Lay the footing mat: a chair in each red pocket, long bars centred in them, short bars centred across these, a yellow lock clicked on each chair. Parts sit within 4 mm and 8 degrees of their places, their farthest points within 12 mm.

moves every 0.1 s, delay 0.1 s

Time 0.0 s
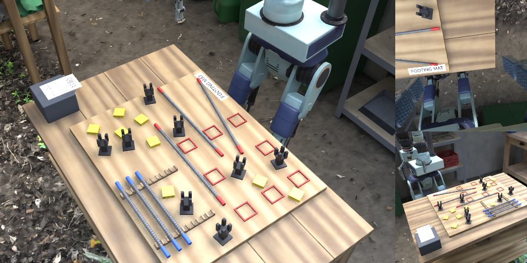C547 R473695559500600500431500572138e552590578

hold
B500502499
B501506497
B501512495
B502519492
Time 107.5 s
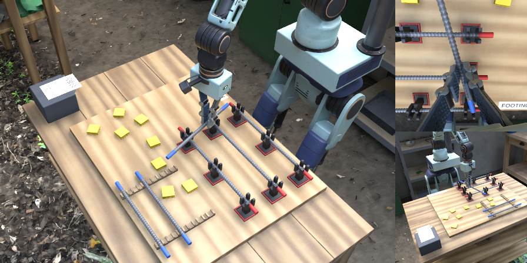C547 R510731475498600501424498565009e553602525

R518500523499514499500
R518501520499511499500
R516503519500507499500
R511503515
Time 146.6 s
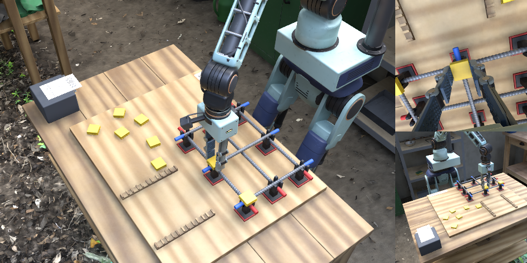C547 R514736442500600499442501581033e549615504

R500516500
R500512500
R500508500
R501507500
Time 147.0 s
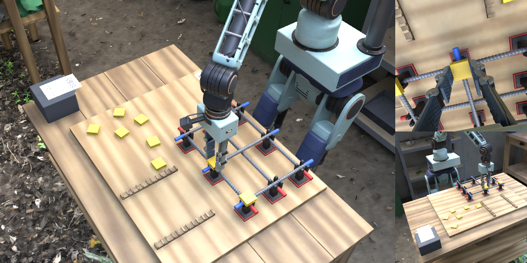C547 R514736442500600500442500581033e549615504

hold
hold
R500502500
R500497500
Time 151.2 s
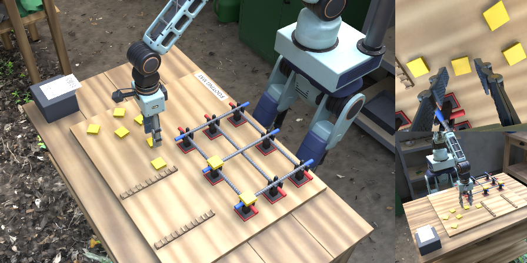C547 R468747473501600499453501588052e527629517

R500507500e497504502
R500502500e499501501
Re500499500
R500500500500500500460
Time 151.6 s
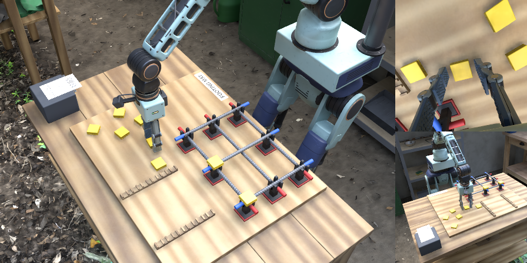C547 R468751473501600499453501588052e525631517

R500500500500500500460
R500500500500500500460
R500500500500500500460
R500500500500500500490
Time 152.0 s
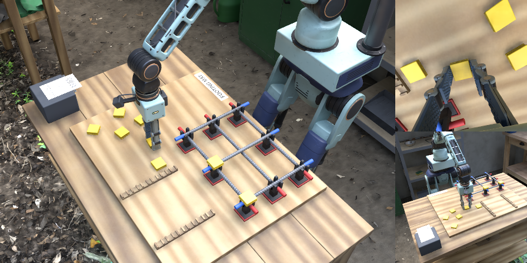C547 R468751473501600499453501588034e525630516

R500500500500500500490
R500500500500500500490
R500499500
R500498500
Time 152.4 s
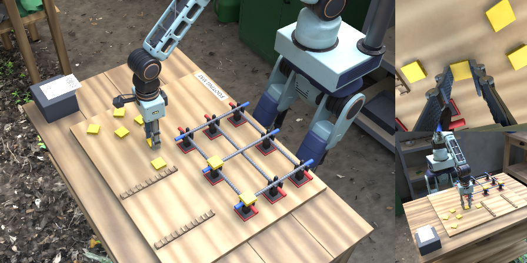C547 R468751473501600499453501588033e525630516

R500493500
R501485500
R506472500500499500500
R513461499500497500500
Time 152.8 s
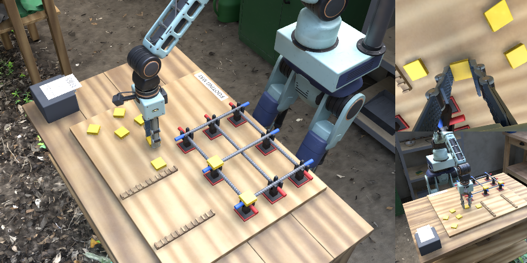C547 R468748473501600499453501588033e526629517

R525460497500495500500
R535467496501494500500
R538477495501494500500
R536486496500495499500
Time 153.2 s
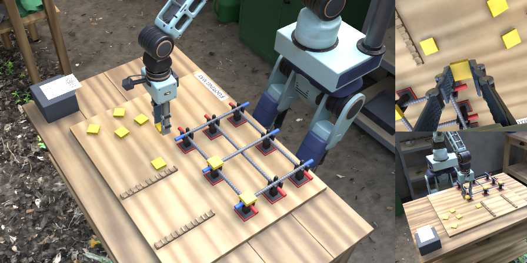C547 R478732472500600499447501585033e536616520

R530493497500496499500
R524496498
R515501498500499499500
R507504498
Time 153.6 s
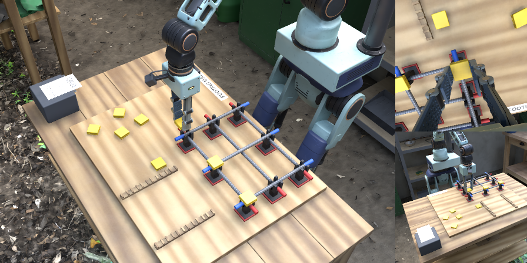C547 R492727471500600499442500582033e544608522

R503503499
R501501500
hold
hold
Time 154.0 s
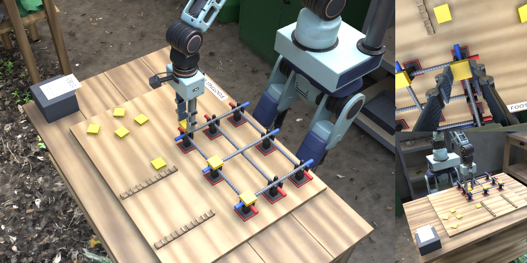C547 R494728470501600499442501581033e545608522

R499508500
R500515500
R500516500
R500512500
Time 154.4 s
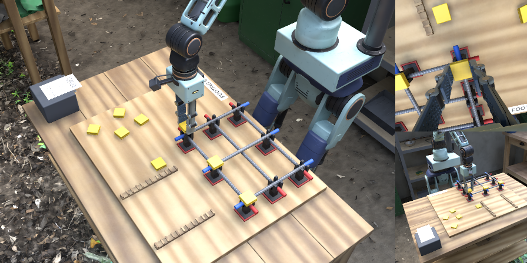C547 R494732470501600499442501581033e543609521

R499510500
R500511500
R500513500
R500517500
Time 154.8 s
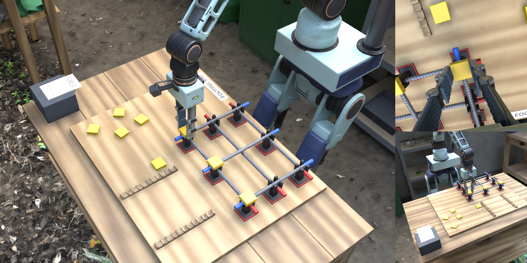C547 R494736470501600499442501581033e542611519

R500518500
R500517500
R500512500
R500508500
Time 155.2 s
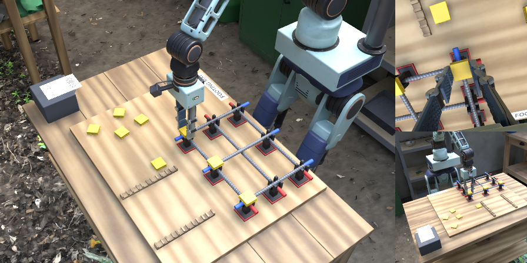C547 R494736470500600499442501581033e541612519

R500507500
hold
hold
R500502500
R500498500
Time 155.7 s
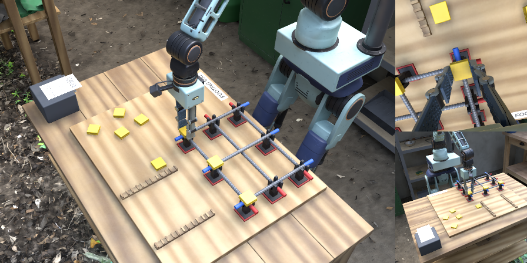C547 R494736470501600499442501581033e542611519

R500497500
hold
hold
hold
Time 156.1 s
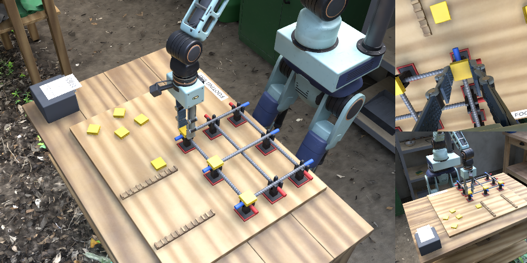C547 R494735470501600499442501581033e542611520

R500500500
R500502500500500500515
hold
hold
hold
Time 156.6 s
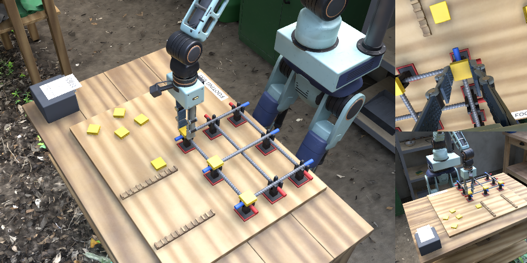C547 R494736470501600499442501581033e542611519

hold
hold
hold
hold
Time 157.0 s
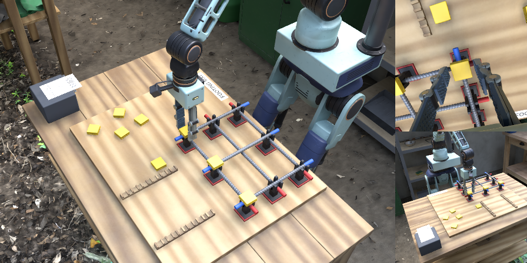C547 R494736470501600499442501581048e542611519

R500499501
R499494501
R497487501
R488482502500499500500
R477483505
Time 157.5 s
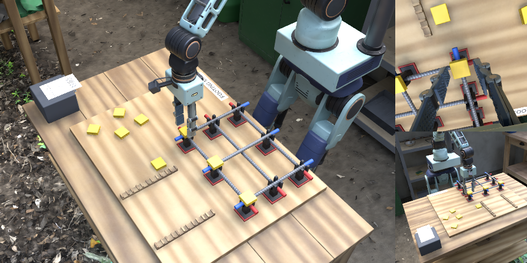C547 R493732470501600499442501581048e543610520

R463494509500497500500
R454506512500495500500
R450515513500494500500
R450518512500494500504
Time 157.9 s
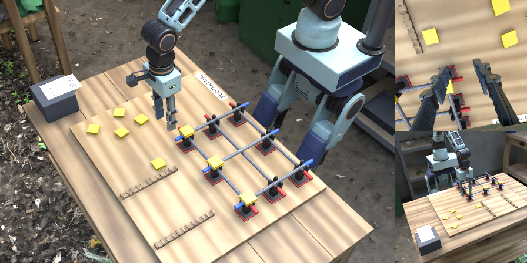C547 R476731474501600499437501578048e536615522

R454518511500494501500
R456518511500494501500
R460516510500495501500
R466514508500496501500
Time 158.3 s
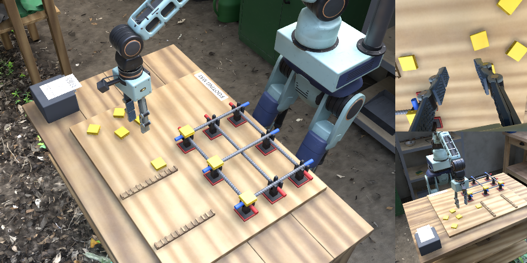C547 R456738479501600499431501572052e523629522

R473511506500497501500
R480508505
R487505503500499501500
R492503502
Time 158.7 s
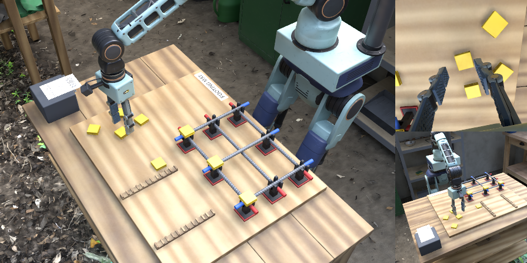C547 R445743481501600499428501570052e516642522

hold
R499501500
hold
hold
R500509500500499500500
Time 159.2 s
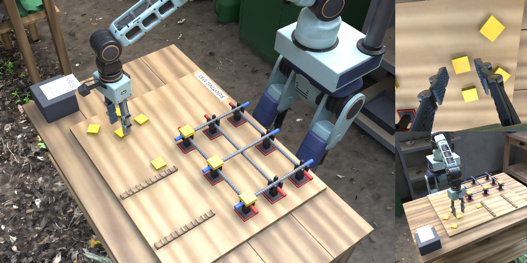C547 R443743482501600499428501569052e516644522

R500518500
R500519500
R500513500
R500507500
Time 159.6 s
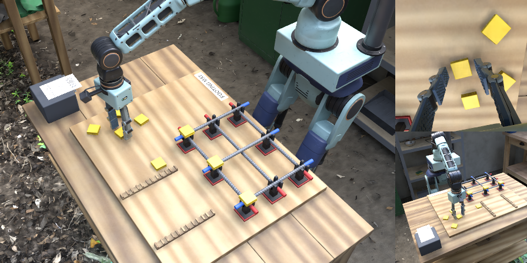C547 R443750482501600499427501569052e514646521

hold
R500500500
R500500500500500500460
R500500500500500500460
R500500500500500500460
